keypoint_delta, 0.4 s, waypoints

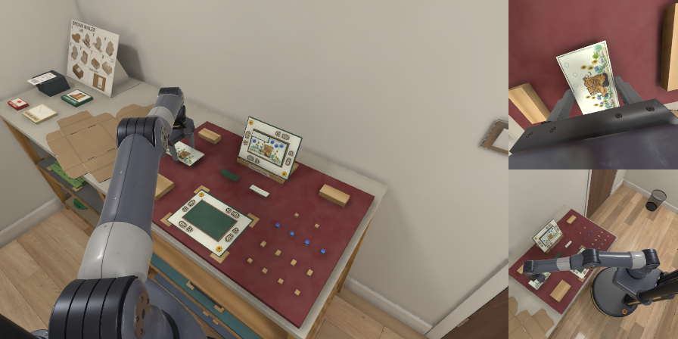R -274 714 853, 1 100 0, -59 0 -81, 77. Base. Camera 764, -1 69 72, 100 1 0

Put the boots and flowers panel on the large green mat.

R501490498497501496503501504 B500500500
